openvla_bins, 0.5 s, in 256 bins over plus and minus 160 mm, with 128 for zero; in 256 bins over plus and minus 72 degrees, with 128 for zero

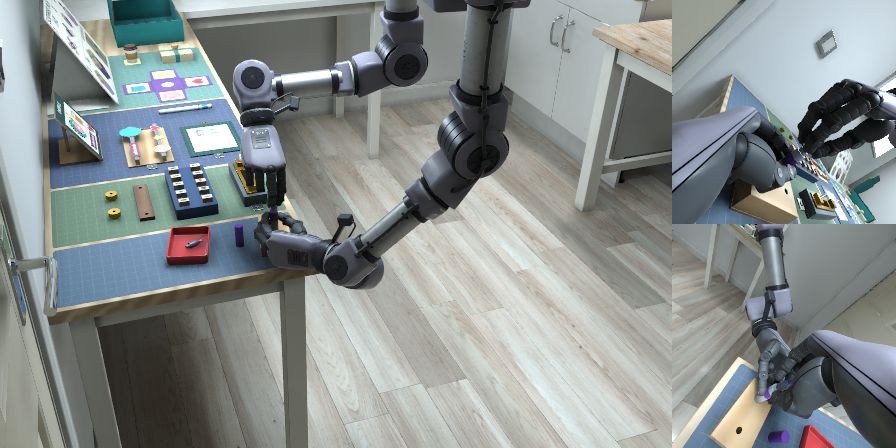R -121 -54 1466, -2 84 54, 26 52 -81, 13, tips 15 33 124, 22 61 125, 5 62 126, -11 41 61, -27 38 55. L -121 -11 1485, -34 -50 79, 94 -17 29, 9, tips 15 -35 124, 22 -59 126, 5 -59 125, -12 -43 55, -28 -40 51. Base. Camera 854, 1 -85 -53

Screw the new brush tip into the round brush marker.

127 128 129 128 73 93 38 128 128 128 128 128 128 128 128 128 128 128 130 128 128 129 128 128 128 128 128 128 0 128 128 128 128 128 128 128 128 128 128 128 128 128 128 128 128 128 128
